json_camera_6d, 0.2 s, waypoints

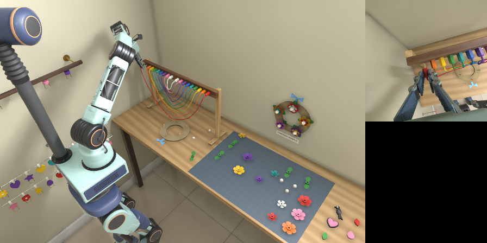R -251 -347 1630, 32 51 79, 72 42 -56, 14. Base. Camera 1123, -7 -76 -65
{"arm": {"position": [-0.251, -0.347, 1.630], "rotation": [0.620, -0.749, 0.234, 0.716, 0.417, -0.560], "gripper": 0.014}, "base": [0.000, 0.000, 0.000]}

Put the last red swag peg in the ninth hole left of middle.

{"arm": {"position": [-0.245, -0.351, 1.633], "rotation": [0.619, -0.750, 0.232, 0.715, 0.417, -0.560], "gripper": 0.000}, "base": [0.000, 0.000, 0.000]}
